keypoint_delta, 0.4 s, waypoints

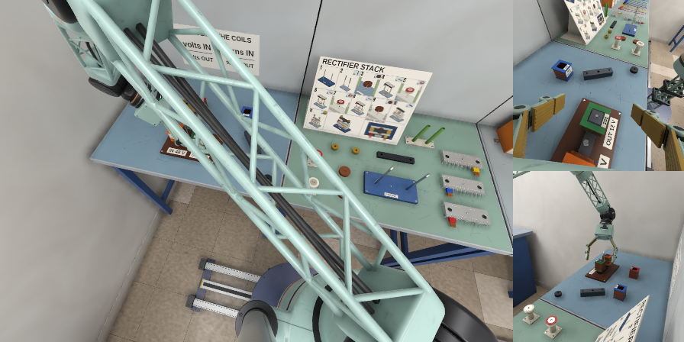R -212 698 557, 66 75 1, 1 1 -100, 158. Camera 817, 0 88 47, 100 0 0

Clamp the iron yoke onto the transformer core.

R661535476425501539552500573
